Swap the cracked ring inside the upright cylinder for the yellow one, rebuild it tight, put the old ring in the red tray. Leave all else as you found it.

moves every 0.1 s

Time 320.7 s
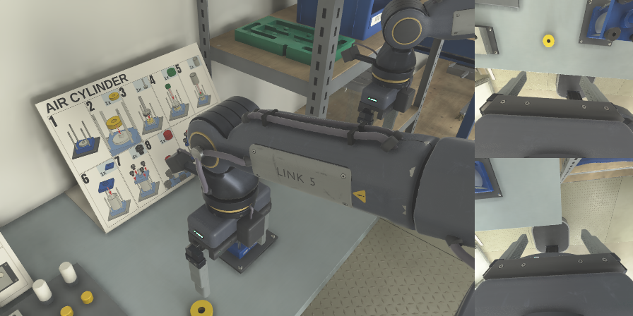C539 R566614405500600500567500574110e641539388 L496620336500600500567500574110e554543285

R501499500 L501499500
B505499500
B518496500
B533492501
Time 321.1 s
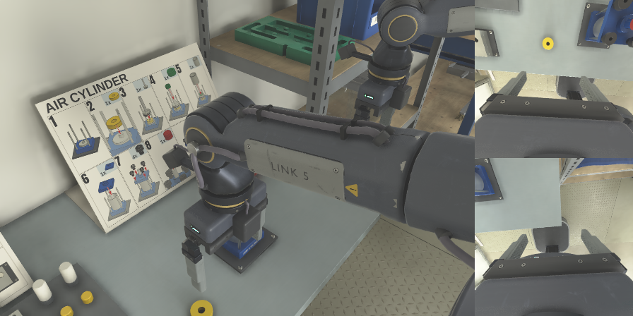C539 R563614408500600500567500574110e639539390 L494620339500600500567500574110e552543288

B542490501
R500501502 B542490501
B533492501
B517496501
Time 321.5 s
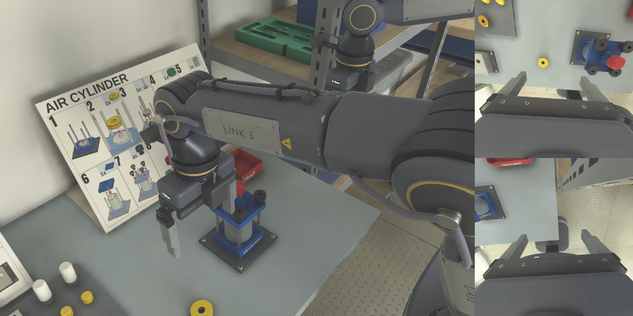C539 R553615422500600500567500574110e629539404 L484620353501600499567500574110e542543302

hold
hold
hold
L499501502
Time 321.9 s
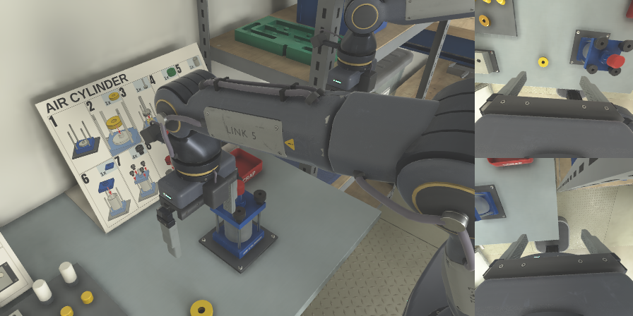C539 R554614421500600500567500575110e629539405 L484620352500600500567500574110e542543302

hold
hold
hold
R510500502 L502491502
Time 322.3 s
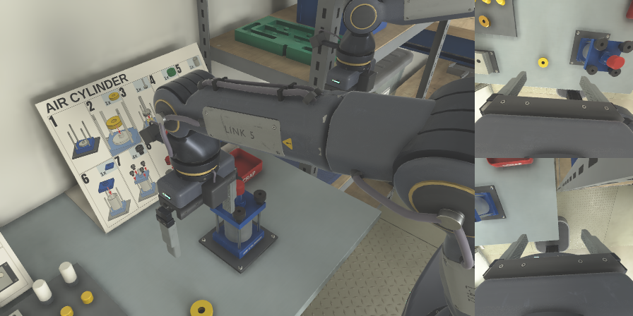C539 R554614422500600500567500575110e628539405 L484620353500600500567500574110e542543302

R521500505 L504484506500500500460
R534499509 L508484515500500501460
R542499511 L512489524500500501460
R547499512 L517492535500500500460
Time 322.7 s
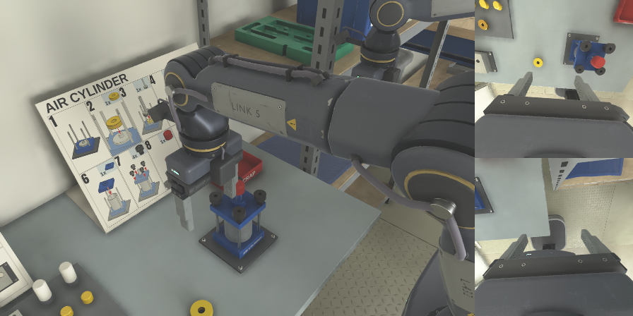C539 R568614425500600500567500575110e640538405 L488614360500600500567500575079e542543304

R548499512 L521494542500500500460
R547499512 L522495545
R547500512 L521495543
R547500511 L517496534
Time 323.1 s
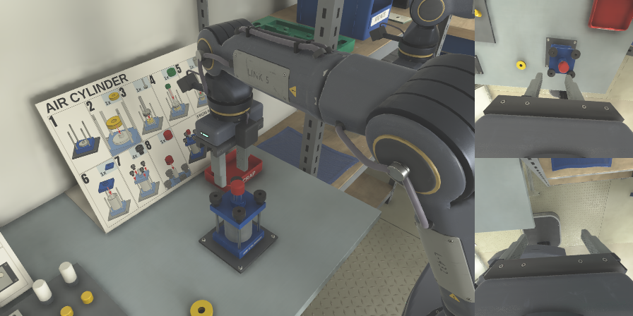C539 R588614431500600500567500575110e658538405 L497612379500600500567501574046e540544313

R544499510 L511497521
R536499508 L506498510
R524499505
R513499503
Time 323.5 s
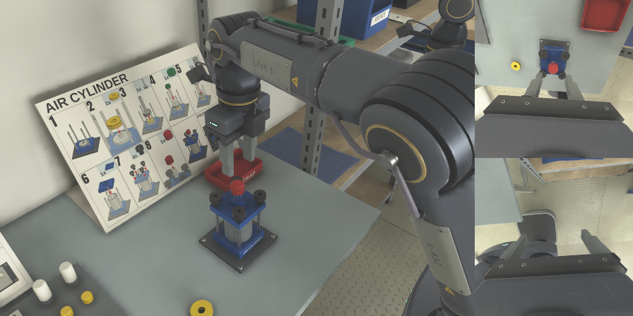C539 R601614434500600500567500575110e671541403 L499612383500600500567501575046e540545316

L500500499
R501500499
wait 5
R501499499 L501499499
hold
hold
R500499499
L500499499
L500500499
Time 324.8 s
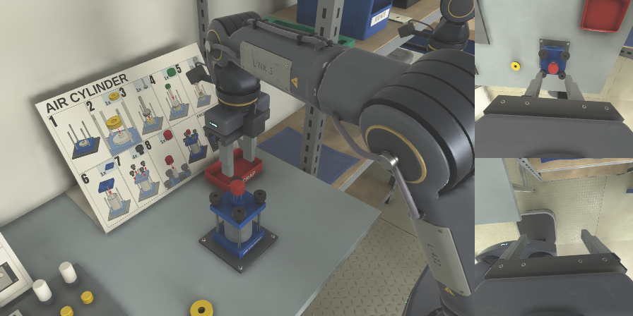C539 R602614434500600500567500575110e672541403 L499612383500600500567500574046e540545316

L501507499
L501516498
L500523498
L500527499
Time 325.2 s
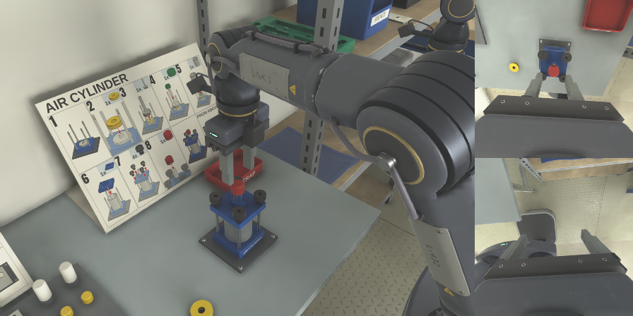C539 R602614434500600500567500575110e672541403 L499618382500600500567500574046e539545317

L501524499
L501518499
L500509499
hold
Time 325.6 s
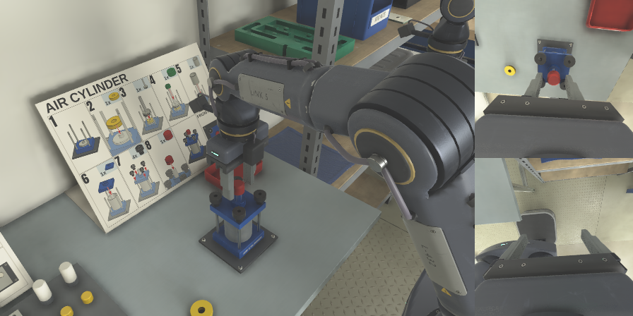C539 R602614434500600500567500575110e672541403 L499626382500600500567500574046e538546318

L500500499
L501499499501500500460
L501499499500500500460
L501499499500500500460
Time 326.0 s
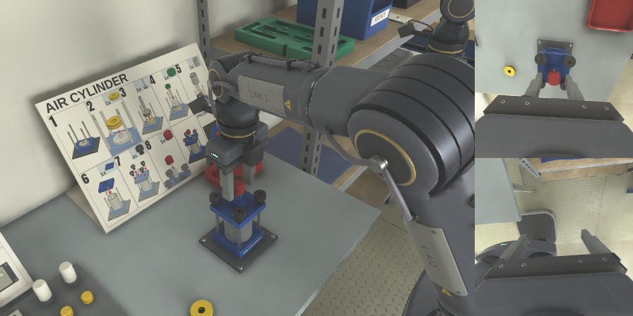C539 R602614434500600500567500575110e672541403 L499626382500600500567500575046e538546317

hold
L500499500500500500468
hold
hold
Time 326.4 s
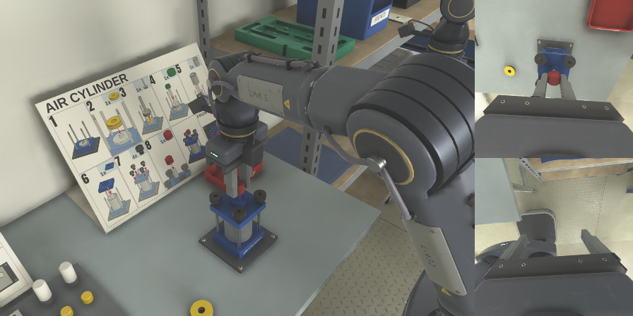C539 R602614434500600500567500575110e672541403 L499626382500600500567500574025e537546318

L501499499
hold
hold
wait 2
L501493499
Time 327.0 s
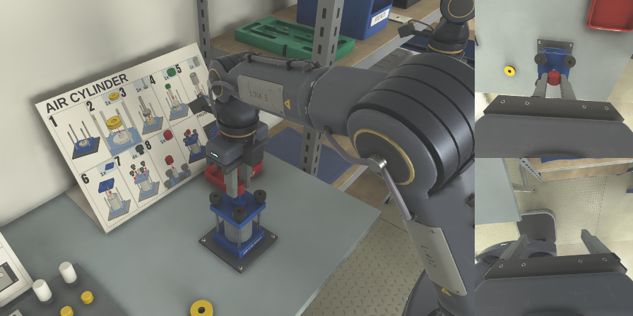C539 R602614434500600500567500575110e672541403 L499626382500600500567500574025e538546318

L501486499
L500480500
L500480499
L496482496
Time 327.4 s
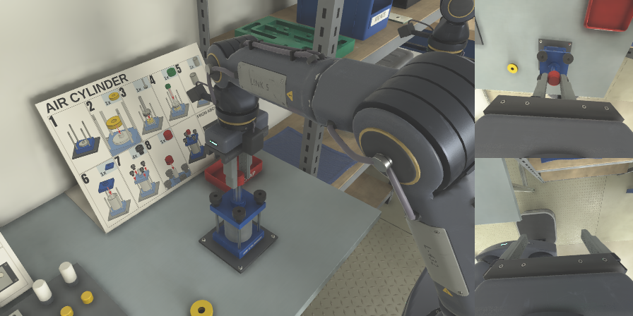C539 R602614434500600500567500575110e672541403 L498619382500600500567500574025e539545317

L491487491
L485501485
L480513481
L475521477
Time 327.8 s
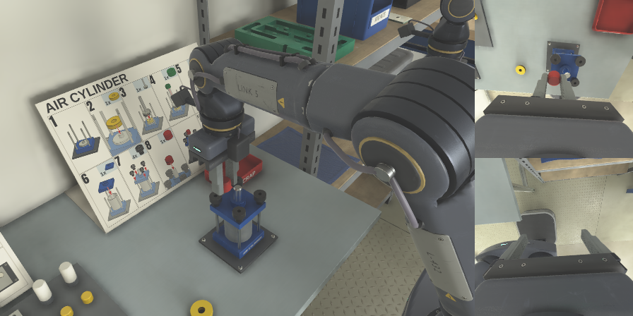C539 R602614434500600500567500575110e672541403 L491621376500600500567500574025e538546315

L471527474
L473532476
L477537479
L480541481
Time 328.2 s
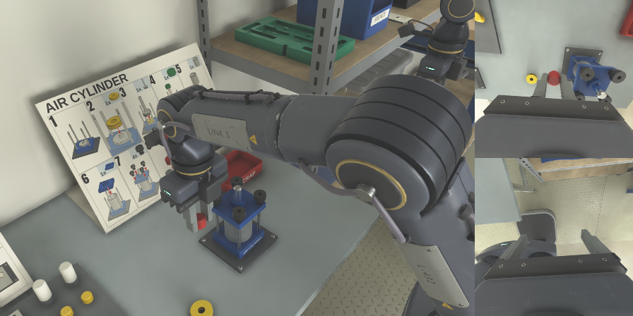C539 R602614434500600500567500575110e672541403 L480635367500600500567500574025e532549314

L480543481
L480541483
L482539484
L488536488
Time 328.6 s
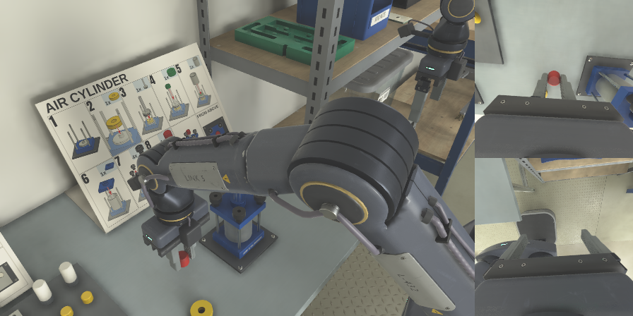C539 R602614434500600500567500575110e672541403 L472653360500600500567500575025e525555315

L494531493
L498522497
L500516499
L500507500
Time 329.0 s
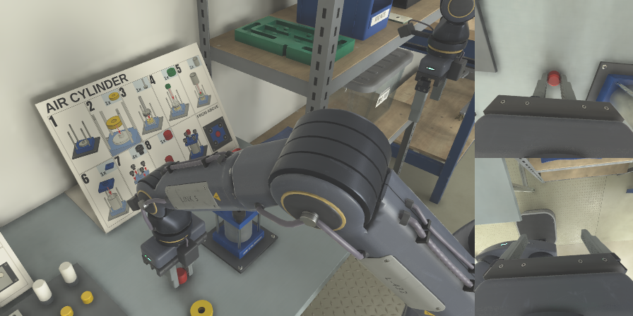C539 R602614434500600500567500575110e672541403 L471662359500600500567500574025e521559317

hold
hold
L501500499500500500515
hold
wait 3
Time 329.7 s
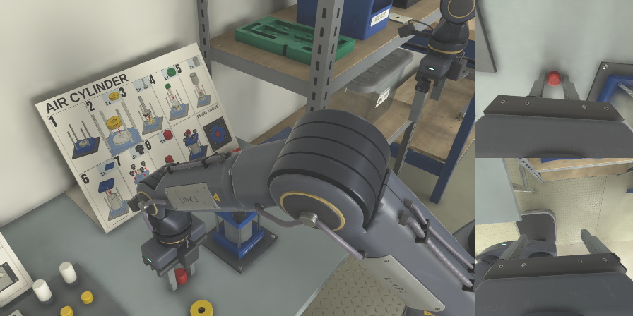C539 R602614434500600500567500575110e672541403 L471662359500600500567500574040e520559317

hold
hold
hold
L501490500
L501479500500501500500
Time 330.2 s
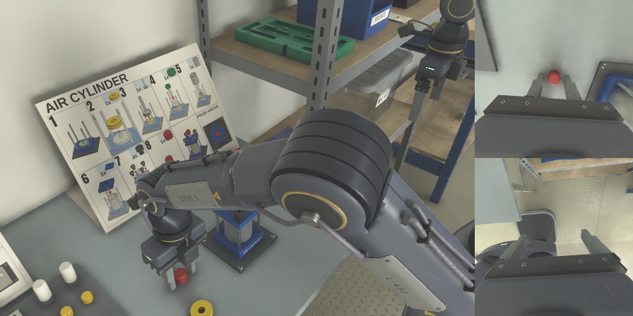C539 R601614434500600500567500575110e672541403 L471660359500600500567500574040e521558317

L502467501500503500500
L504461502500509500500
L510460506500525500500
L516463510500541500490
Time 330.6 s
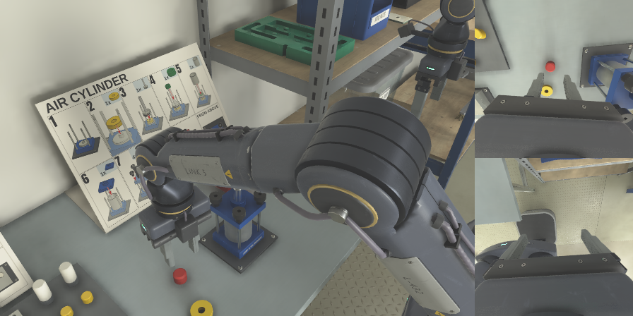C539 R602614434500600500567500575110e672541403 L473644360500600500583500555040e526553313

L520467512500550500500
L522468512500555500500
L522469513500556500500
L522470513500556500500
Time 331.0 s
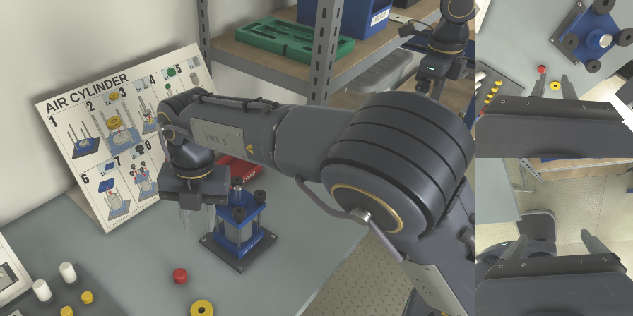C539 R602614434500600500567500575110e672541403 L482631366500600500598500479030e531550309

L523473514500556500500
L524475515500555500500
L528481517500556500500
L530488518500556500500
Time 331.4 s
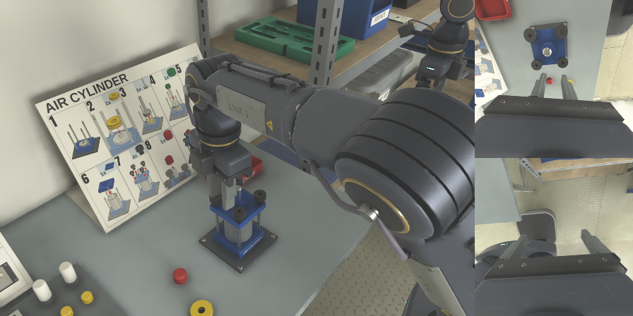C539 R602614434500600500567500575110e672541403 L493622373500600500551501414030e533548307

L532494519500557500500
L532498520500554500500
L530501518500549500500
L526504515500542500500e493505504
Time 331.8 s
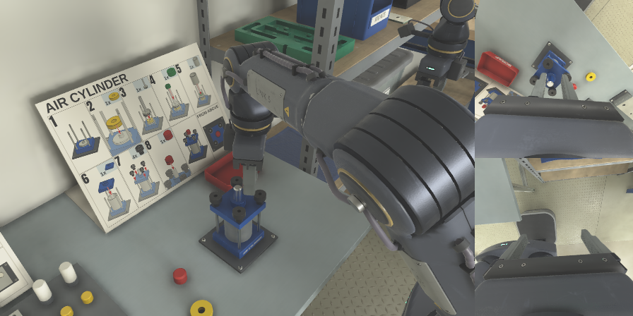C539 R602614434500600500567500575110e672541403 L505621381500600500479500402030e533548308

L518509510500529500500
L509513505500516500500
L504509501
hold
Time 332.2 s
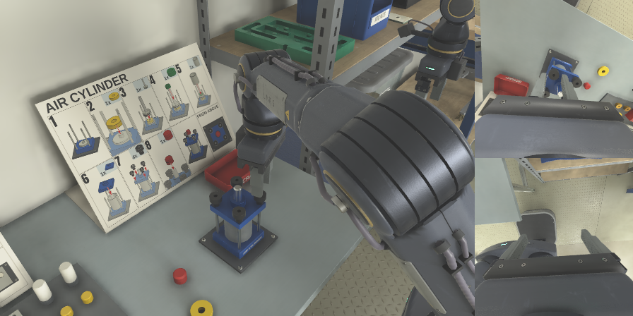C539 R602614434500600500567500575110e672541403 L509626383500600500458500409030e530550309

hold
hold
hold
L500506499
L499512500
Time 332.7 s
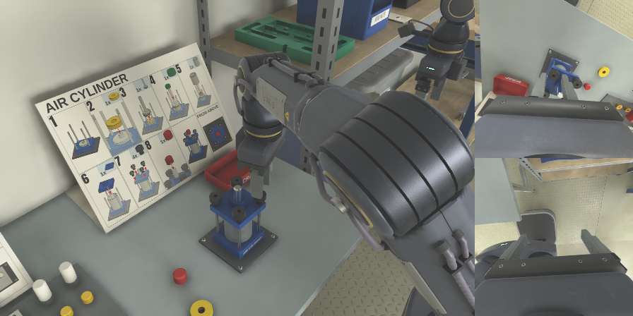C539 R602614434500600500567500575110e672541403 L509627383500600500459500409030e530550309

L499515500
L500513500
L501507499
hold
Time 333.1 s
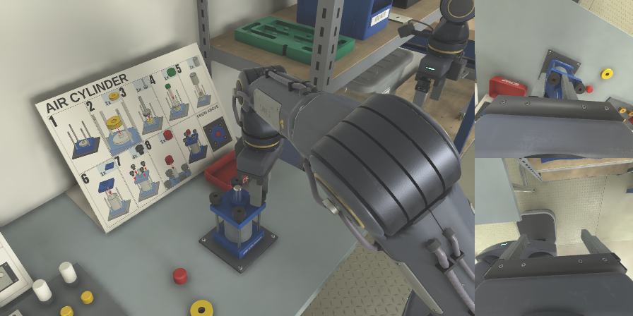C539 R602614434500600500567500575110e672541403 L509632383500600500459500409030e529551310

hold
L501499499500500500470
hold
hold
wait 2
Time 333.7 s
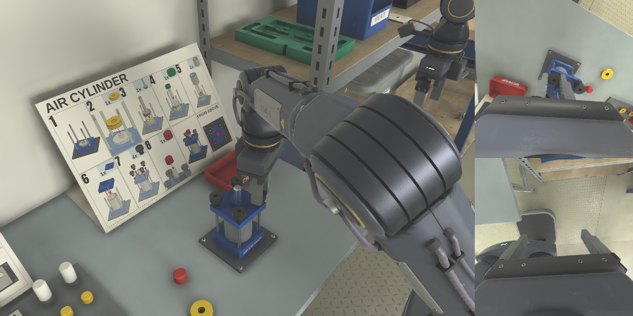C539 R602614434500600500567500575110e672541403 L509632383500600500459500409023e529551310

hold
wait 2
L500500499500476500500
L500500499500451500500
L500500499500440500500
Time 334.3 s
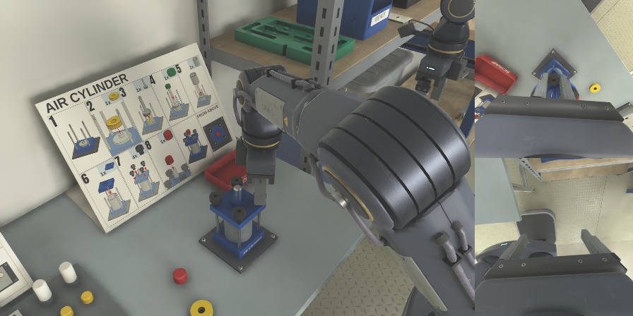C539 R602614434500600500567500575110e672541403 L509632383500600500502500400023e530550311

L500500499500439500500
L500500499500438500500
L500500499500438500500
L500500499500438500500
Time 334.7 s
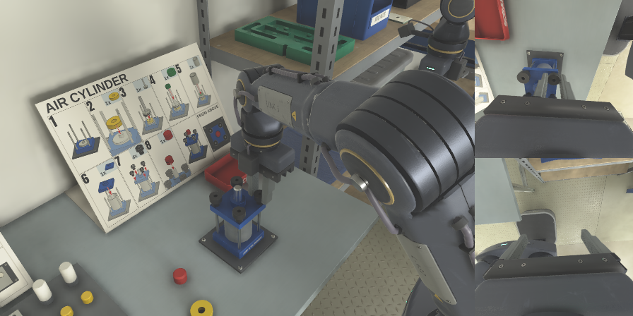C539 R602614434500600500567500575110e672541403 L509632383500600500580500440023e534548313

L500500499500439500500
L500499499500439500500
L501499499500439500500
L501499499500439500500
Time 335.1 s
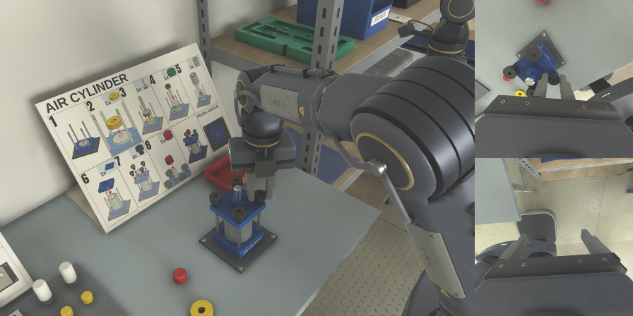C539 R602614434500600500567500575110e672541403 L509632383500600500597500525023e538546315

L501499499500438500500
L501499499500438500500
L501499499500439500500
L501499499501438500500
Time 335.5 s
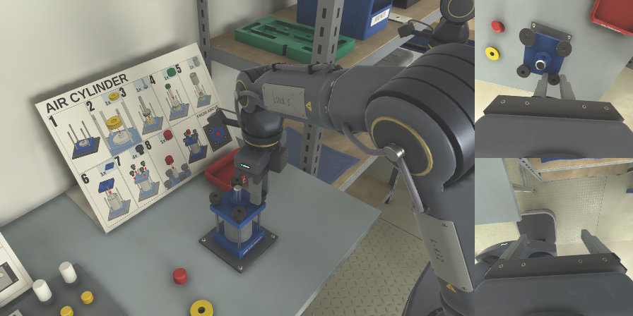C539 R602614434500600500567500575110e672541403 L509632383500600500541500591023e541544318

L501499499501438500500
L501499499500438500500
L501499499500439500500
L501499499501439500500
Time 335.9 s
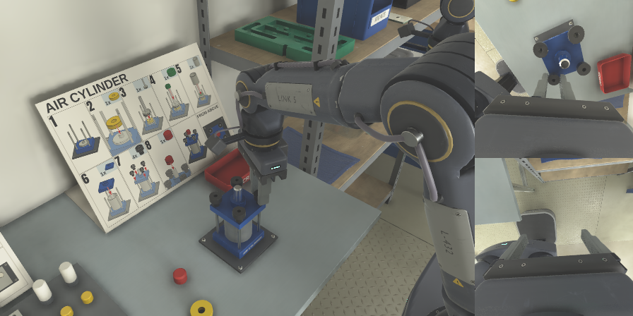C539 R602614434500600500567500575110e672541403 L509632383500600500453500588023e545543320

L501499499501439500500
L501499499500440500500
L501499499500444500514
L501499499500464500507
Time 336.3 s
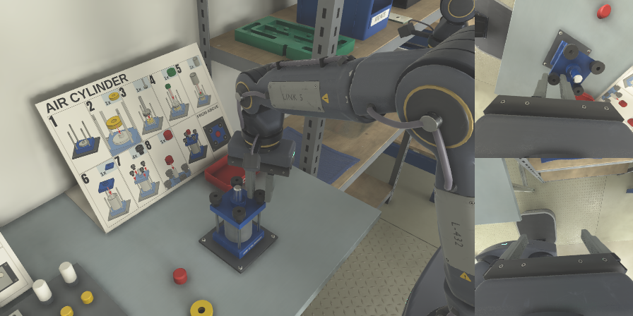C539 R602614434500600500567500575110e672541403 L509632383500600500403500525023e549542323

L501499499500486500500
hold
hold
hold
